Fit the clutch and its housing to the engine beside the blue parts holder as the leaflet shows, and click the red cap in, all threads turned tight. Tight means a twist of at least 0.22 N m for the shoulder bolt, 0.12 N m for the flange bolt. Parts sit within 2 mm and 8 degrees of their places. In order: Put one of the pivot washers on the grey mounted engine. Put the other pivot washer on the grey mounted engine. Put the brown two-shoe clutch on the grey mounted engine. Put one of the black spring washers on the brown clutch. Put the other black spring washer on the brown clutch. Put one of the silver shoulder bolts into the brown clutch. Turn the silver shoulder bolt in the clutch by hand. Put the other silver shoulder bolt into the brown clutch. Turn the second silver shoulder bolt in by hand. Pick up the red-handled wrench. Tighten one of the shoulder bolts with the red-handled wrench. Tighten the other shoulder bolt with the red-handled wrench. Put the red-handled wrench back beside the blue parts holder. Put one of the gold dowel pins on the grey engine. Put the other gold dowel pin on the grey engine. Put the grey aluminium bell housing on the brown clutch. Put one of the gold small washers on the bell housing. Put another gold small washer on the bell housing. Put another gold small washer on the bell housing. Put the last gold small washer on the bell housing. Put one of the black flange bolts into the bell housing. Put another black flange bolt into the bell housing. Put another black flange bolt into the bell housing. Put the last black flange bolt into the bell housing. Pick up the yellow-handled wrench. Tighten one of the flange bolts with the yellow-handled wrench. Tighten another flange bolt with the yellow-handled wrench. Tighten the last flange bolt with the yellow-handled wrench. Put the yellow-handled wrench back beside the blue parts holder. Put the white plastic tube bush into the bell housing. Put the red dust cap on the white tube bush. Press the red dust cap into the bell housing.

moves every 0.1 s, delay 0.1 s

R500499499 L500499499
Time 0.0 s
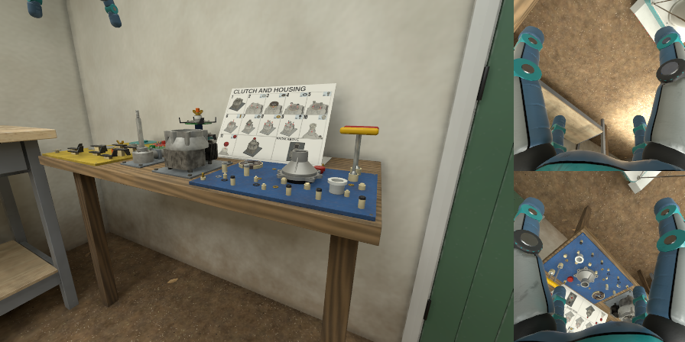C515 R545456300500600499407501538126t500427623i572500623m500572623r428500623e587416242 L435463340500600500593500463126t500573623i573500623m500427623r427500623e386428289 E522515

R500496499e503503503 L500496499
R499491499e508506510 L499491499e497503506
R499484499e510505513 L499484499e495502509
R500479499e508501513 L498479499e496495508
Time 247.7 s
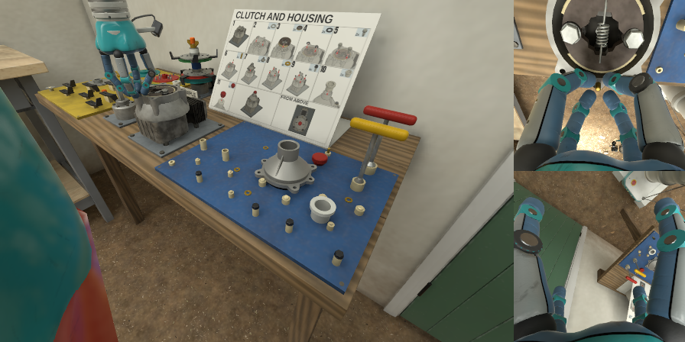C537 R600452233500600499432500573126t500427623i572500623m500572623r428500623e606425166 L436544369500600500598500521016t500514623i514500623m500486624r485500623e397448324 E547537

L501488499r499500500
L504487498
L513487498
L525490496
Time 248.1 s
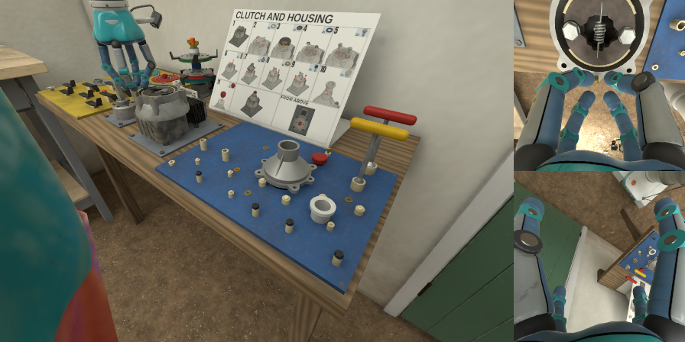C537 R600452233500600499432500573126t500427623i572500623m500572623r428500623e606425166 L437539369500600500598500521019t500516623i516500623m500484624r484500623e397445323 E547537

L540496494500499500500
L550503492
L550507492500499500500
L544507493500499500500
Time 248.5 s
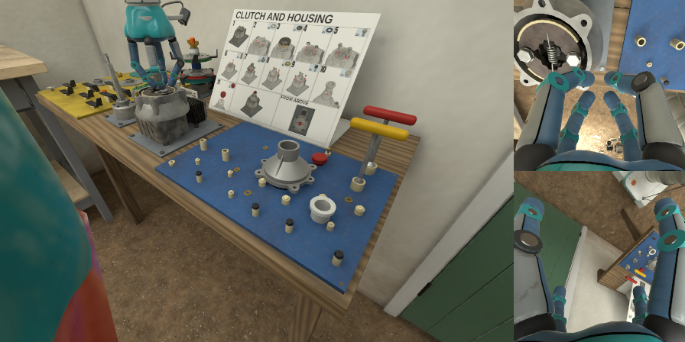C537 R600452233500600499432500573126t500427623i572500623m500572623r428500623e606425166 L455539366500600500598500522019t500516623i516500623m500484624r484500623e398454329 E547537

L535506495
L530506495501499499500
L532507495
L538509494500499500500
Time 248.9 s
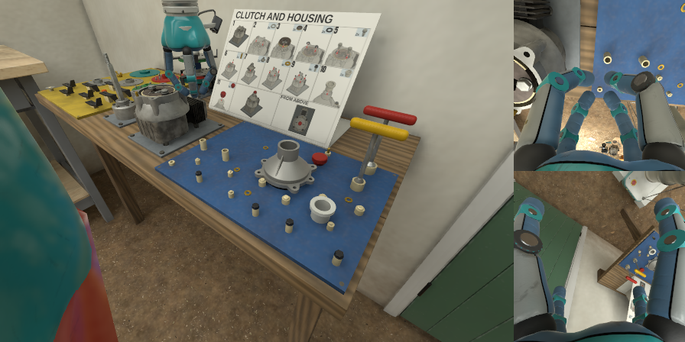C537 R600452233500600499432500573126t500427623i572500623m500572623r428500623e606425166 L471542364500600500597500523019t500516623i516500623m500484624r484500623e404469336 E547537

L549512492
L557514491500499500500e545534517
L559514491500499499500
L555513491500499499500
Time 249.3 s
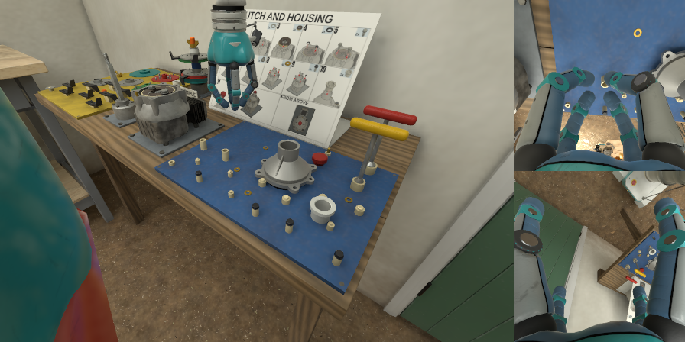C537 R600452233500600499432500573126t500427623i572500623m500572623r428500623e606425166 L493548361500600500597500524019t500516623i516500623m500484624r484500623e419483343 E547537

L543510492
L533507494501499500500
L529506495
L531507495500499499500
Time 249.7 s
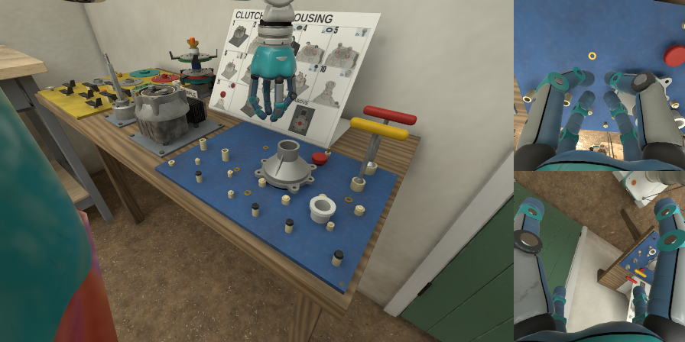C537 R600452233500600499432500573126t500427623i572500623m500572623r428500623e606425166 L510552358500600500597500525019t500516623i516500623m500484624r484500623e437492346 E547537

L539509494
L547511493
L549511492500499500500
L543509492
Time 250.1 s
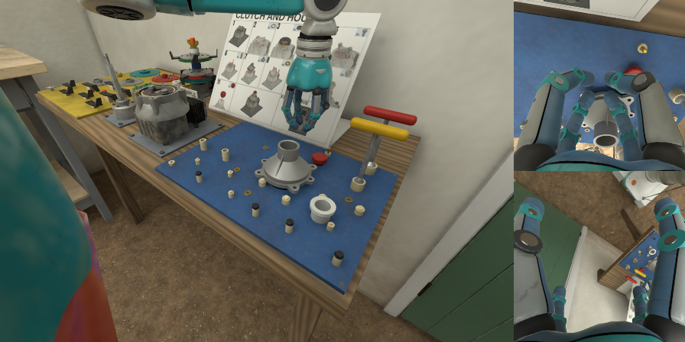C537 R600452233500600499432501573126t500427623i572500623m500572623r428500623e606425166 L529557355500600499596500526019t500516623i516500623m500484624r484500623e454497345 E547537

L531506494
L518503497
L509501498
L505500498
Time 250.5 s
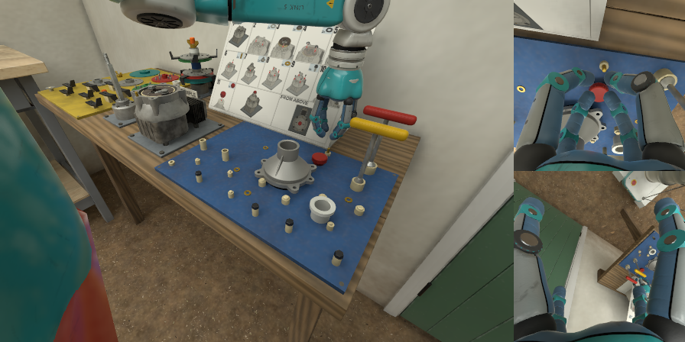C537 R600452233500600499432500573126t500427623i572500623m500572623r428500623e606425166 L540560353500600499596500527019t500516623i516500623m500484624r484500623e468499341 E547537

hold
hold
hold
L500504500
L500511499
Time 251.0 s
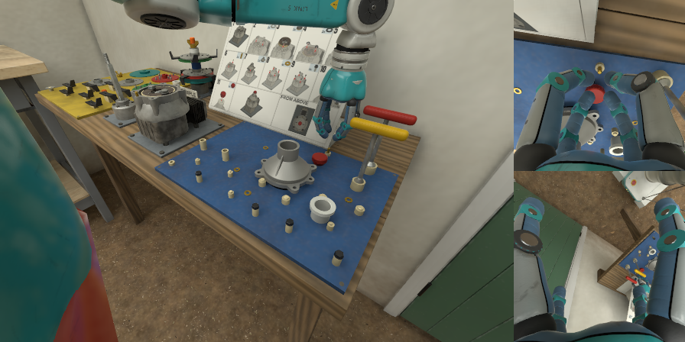C537 R600452233500600499432500573126t500427623i572500623m500572623r428500623e606425166 L541560353500600500596500527019t500516623i516500623m500484624r484500623e470499341 E547537

L500517498
L500519499
L500516500
L499510499
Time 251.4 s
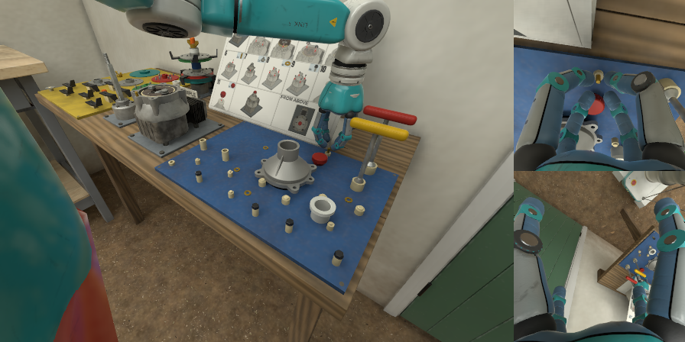C537 R600452233500600499432500573126t500427623i572500623m500572623r428500623e606425166 L542567353500600499596500527019t500516623i516500623m500484624r484500623e471502339 E547537

L499503499
hold
hold
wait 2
L500498500
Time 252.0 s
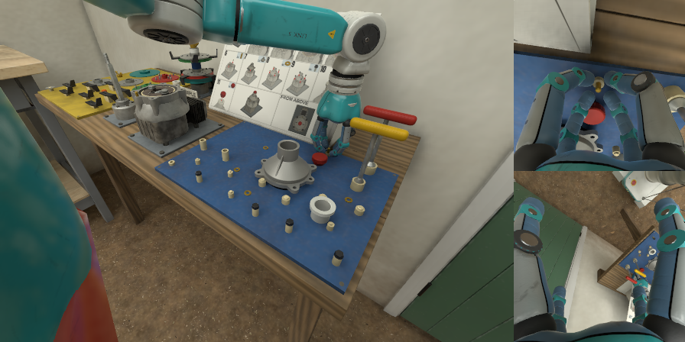C537 R600452233500600499432500573126t500427623i572500623m500572623r428500623e606425166 L542570353500600500596500527019t500516623i516500623m500484624r484500623e471504339 E547537

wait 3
Lt500494500i495500500m500506500r505500500
hold
Lt500494499i495500500m500506499r505500500
Lt500494499i495500500m500507499r505500500
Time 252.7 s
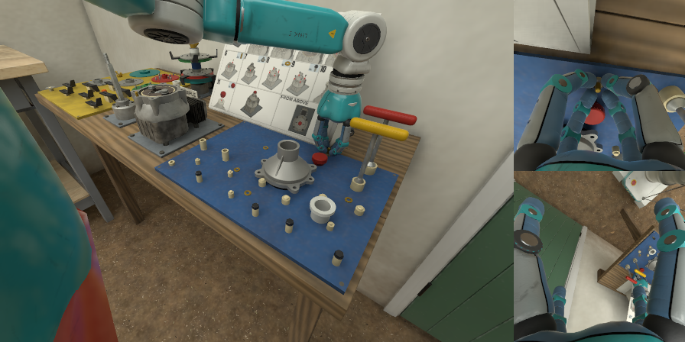C537 R600452233500600499432500573126t500427623i572500623m500572623r428500623e606425166 L542570353500600500596500527010t500511623i513500623m500488624r488500623e471504339 E547537

Lt500495500i495500500m500506500r505500500
Lt500496500i495500500m500505500r505500500
Lt500501500i494500500m500500499r506500500
Lt500498499i497500499m500505498r503500499
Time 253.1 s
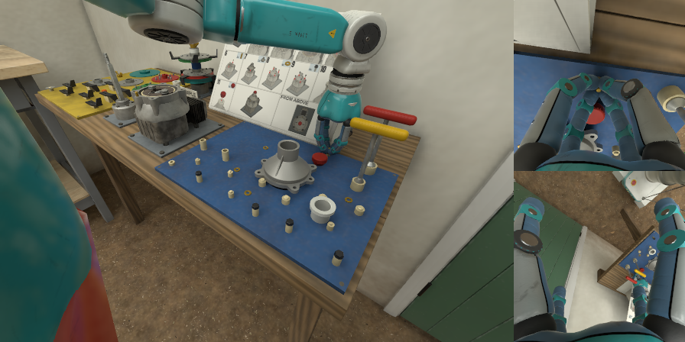C537 R600452233500600499432500573126t500427623i572500623m500572623r428500623e606425166 L542569353500600500596500527003t500508624i509500624m500491625r492500624e471504339 E547537

Lt500494497i492500495m500510495r507500496
Lt500491495i489500492m500514493r510500493
Li489500493r510500493
hold
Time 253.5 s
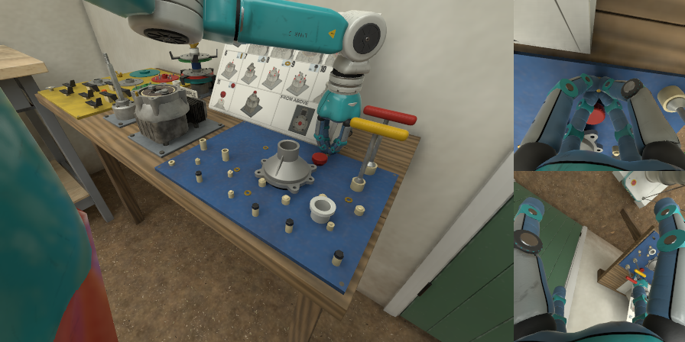C537 R600452233500600499432500573126t500427623i572500623m500572623r428500623e606425166 L542570353500600500596500527001t500507623i508500623m500492624r493500623e471504339 E547537

Lt500493496
hold
hold
L500495500
L499491500
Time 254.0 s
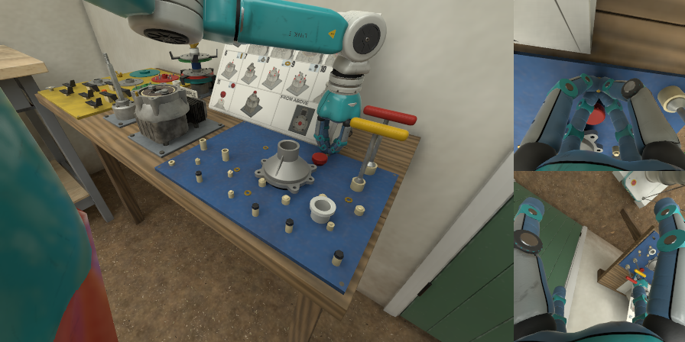C537 R600452233500600499432500573126t500427623i572500623m500572623r428500623e606425166 L542570353500600500596500527001t500507623i508500623m500492624r493500623e471504339 E547537

L498488500
L494488501
L484486505
L473484511
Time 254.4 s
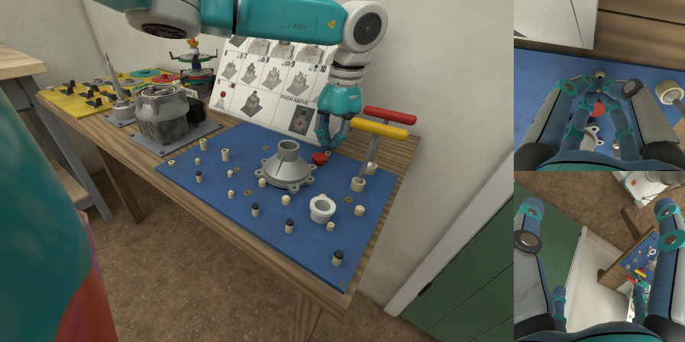C537 R600452233500600499432500573126t500427623i572500623m500572623r428500623e606425166 L541566353500600500596500527001t500507623i508500623m500492624r493500623e470502340 E547537

L461482515500501500500
L454482517
L455483517
L461486515500501500500
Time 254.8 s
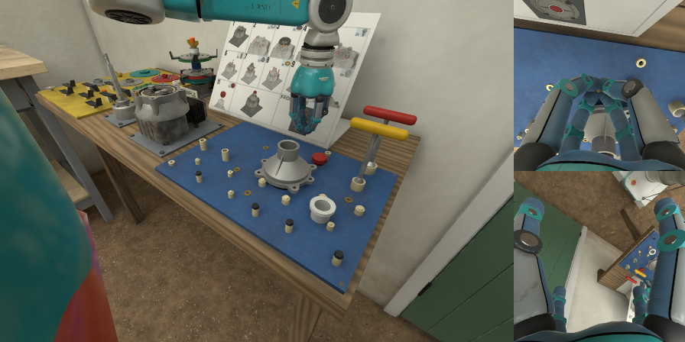C537 R600452233500600499432500573126t500427623i572500623m500572623r428500623e606425166 L526559360500600500596500526001t500507623i508500623m500492624r493500623e454497345 E547537

L470488512
L475491509
L474490510
L468489512500501501500
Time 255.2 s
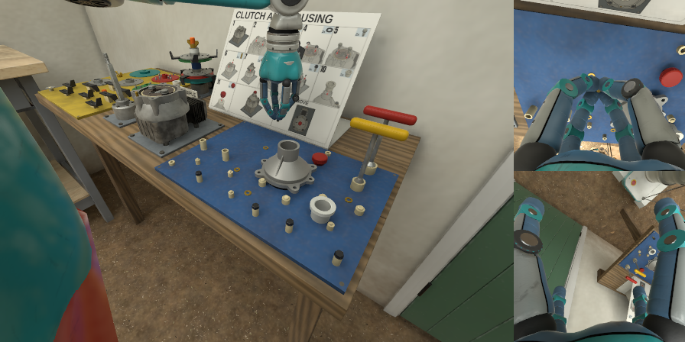C537 R600452233500600499432500573126t500427623i572500623m500572623r428500623e606425166 L512554365501600500597499525001t500507623i508500623m500492624r493500623e441493346 E547537

L459486516
L452484518
L452483518500501500500
L457485516
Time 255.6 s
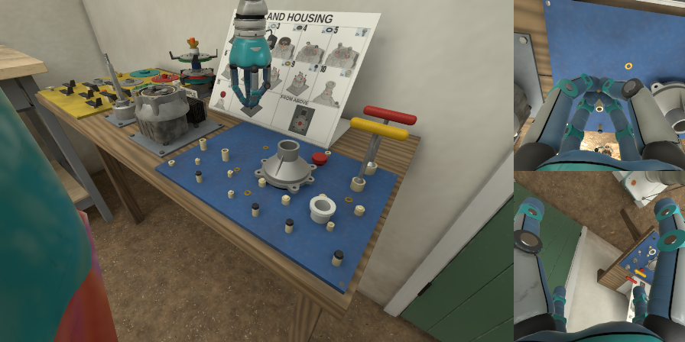C537 R600452233500600499432500573126t500427623i572500623m500572623r428500623e606425166 L495549372500600500597500525001t500507623i508500623m500492624r493500623e428486345 E547537

L467488513
L474491511
L475491510500501500500
L471490511
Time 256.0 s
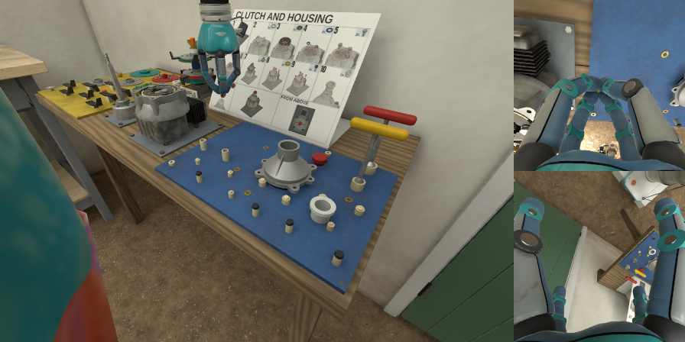C537 R600452233500600499432500573126t500427623i572500623m500572623r428500623e606425166 L480545378500600500597500524001t500507623i508500623m500492624r493500623e417479343 E547537

L463488514500501500500
L456487517
L456487517500501500500r509500496
L461490515
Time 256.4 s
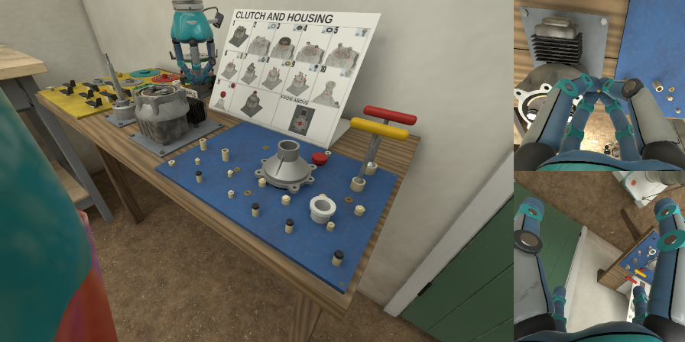C537 R600452233500600499432500573126t500427623i572500623m500572623r428500623e606425166 L465540384500600500597500523001t500507623i508500623m500492624r493500623e409473339 E547537

L472495511
L483499506
L491500503500500501500
L496500501
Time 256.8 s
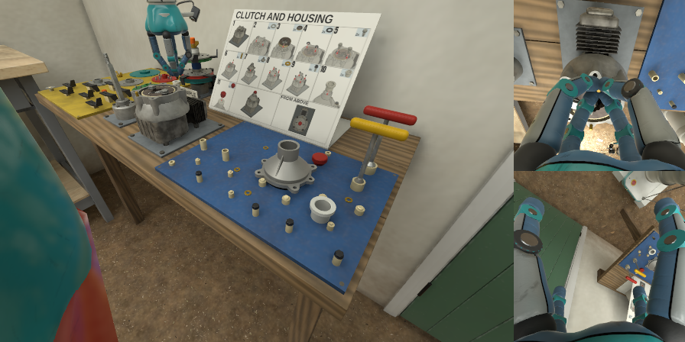C537 R600452233500600499432500573126t500427623i572500623m500572623r428500623e606425166 L453538389501600500598499522001t500507623i508500623m500492624r493500623e405468336 E547537

hold
L499499500
hold
hold
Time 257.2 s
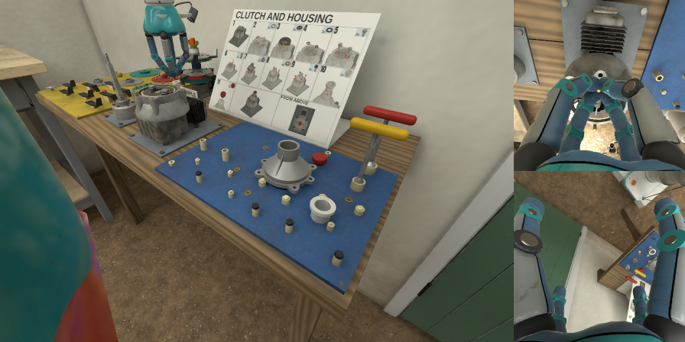C537 R600452233500600499432500573126t500427623i572500623m500572623r428500623e606425166 L452539390500600500598500522001t500507623i508500623m500492624r493500623e405468336 E547537

L500505498
L501511498500501500500t500493497r510500495
L500511499
L499508500
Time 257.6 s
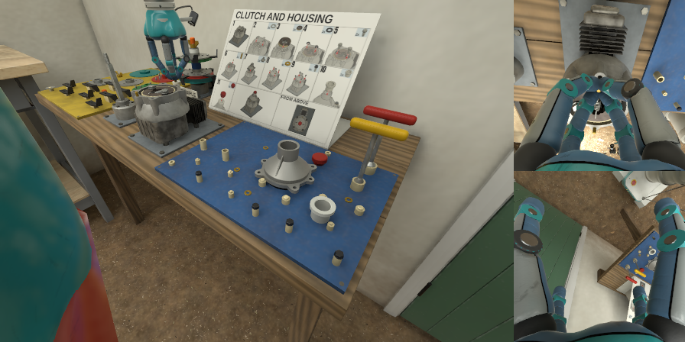C537 R600452233500600499432500573126t500427623i572500623m500572623r428500623e606425166 L452541389500600500598500521001t500507623i508500623m500492624r493500623e405469336 E547537

L500504499
hold
hold
hold
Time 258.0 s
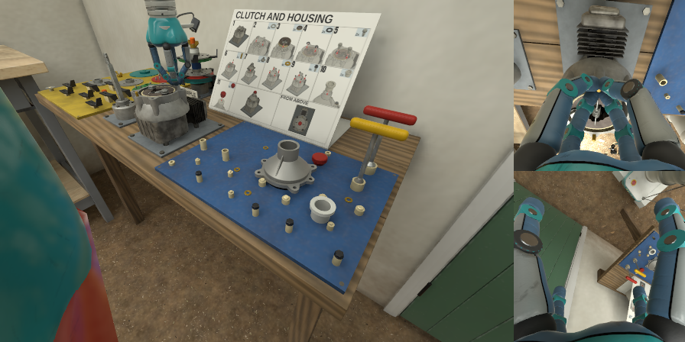C537 R600452233500600499432500573126t500427623i572500623m500572623r428500623e606425166 L452544389500600500598500521001t500507624i508500623m500492624r493500624e405471337 E547537

Lt500495497i493500496m500510495r508500496
Lt500498499i497500499m500503499r503500499
Lt500501500i501500500m500499500r499500500
Lt500502500i502500500m500498500r498500500
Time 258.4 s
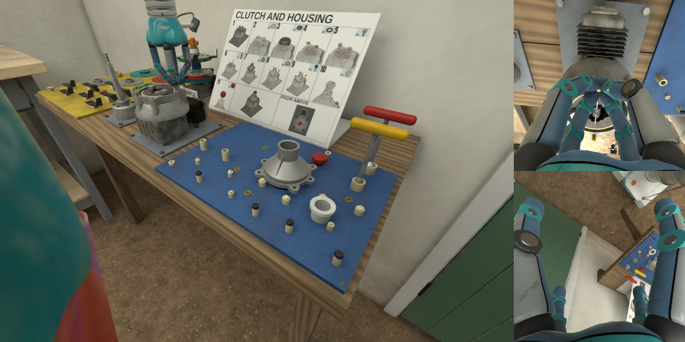C537 R600452233500600499432500573126t500427623i572500623m500572623r428500623e606425166 L452544389500600500598500521002t500507624i508500623m500492624r493500624e405471337 E547537

Lt500503499i503500499m500497499r497500499
Lt500504499i504500499m500496499r496500499
Lt500506500i506500500m500494499r494500500
Li504500500r495500500
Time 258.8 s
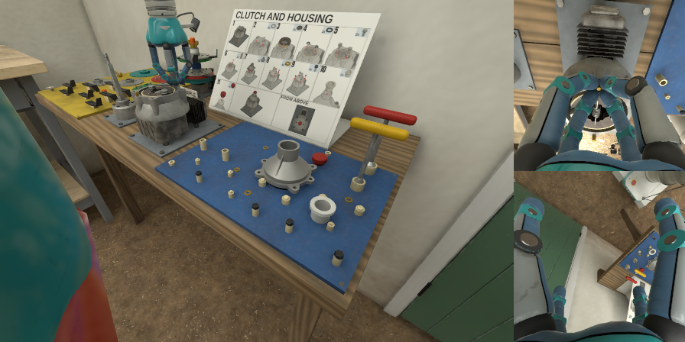C537 R600452233500600499432500573126t500427623i572500623m500572623r428500623e606425166 L452544389500600500598500521008t500511623i511500623m500489624r490500623e405471337 E547537

Lm500497500r497500500
Lm500499500
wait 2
L499496499t500508500i508500501m500492500r492500500
L499492499t500516500i517500501m500484500r483500500
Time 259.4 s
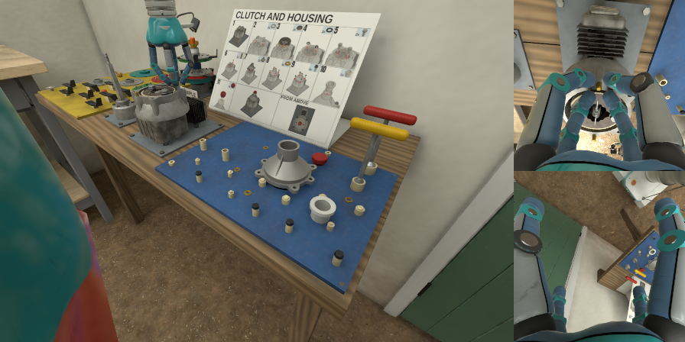C537 R600452233500600499432500573126t500427623i572500623m500572623r428500623e606425166 L452544389500600500598500521017t500515623i515500623m500485623r485500623e405471337 E547537

L501490499t500517500i518500500m500482500r482500500
L504490497
L511493490
L519496482
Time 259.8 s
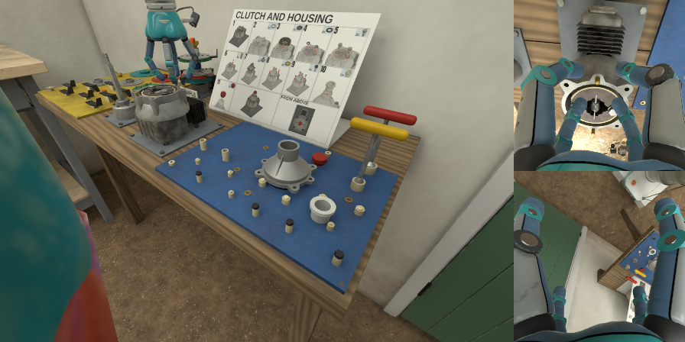C537 R600452233500600499432500573126t500427623i572500623m500572623r428500623e606425166 L453541389500600500598500521050t500532624i531500623m500469623r469500623e405469336 E547537

L529499474500500499500
L537502468
L537504467
L533504470500499500500
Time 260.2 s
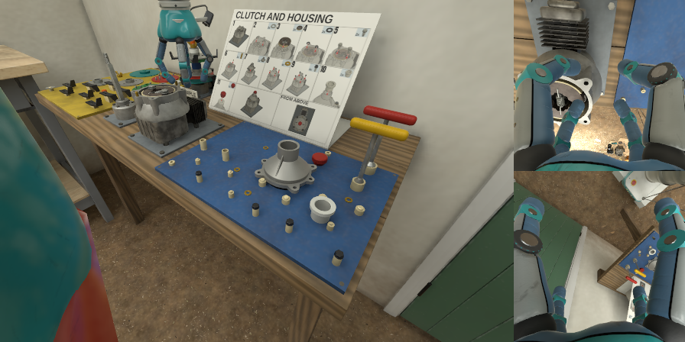C537 R600452233500600499432501573126t500427623i572500623m500572623r428500623e606425166 L464540378500600500598500521055t500534624i534500623m500466623r466500623e406470337 E547537

L526503477
L520503482
L519503482
L522504479
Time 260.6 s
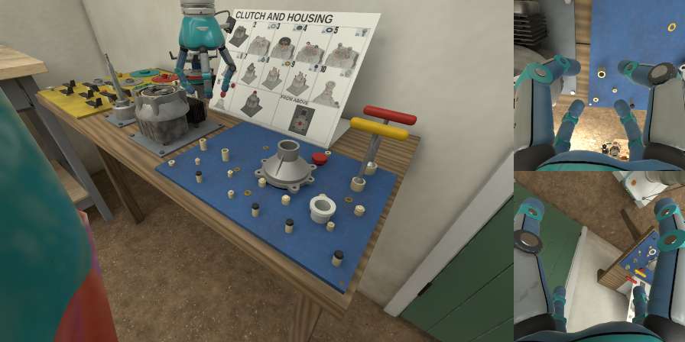C537 R600452233500600499432501573126t500427623i572500623m500572623r428500623e606425166 L476542368500600500598500522055t500534624i534500623m500466623r466500623e410474340 E547537

L527504476
L529505474
L526504477
L520503481
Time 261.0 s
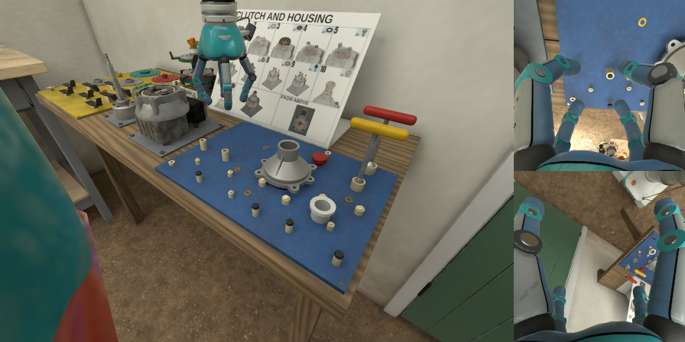C537 R600452233500600499432501573126t500427623i572500623m500572623r428500623e606425166 L487545358500600500598500522055t500534624i534500623m500466623r466500623e417480343 E547537

L519502482500500499500
L522503480
L530505474
L537506468
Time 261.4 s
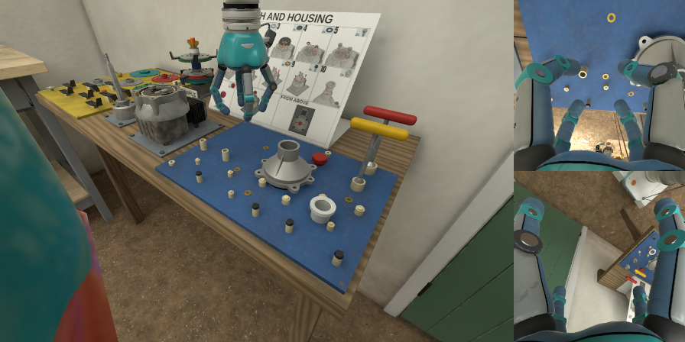C537 R600452233500600499432501573126t500427623i572500623m500572623r428500623e606425166 L497546350500600500598500522055t500534624i534500623m500466623r466500623e424486344 E547537

L536506467500499500500
L531505471
L522503479
L514501488
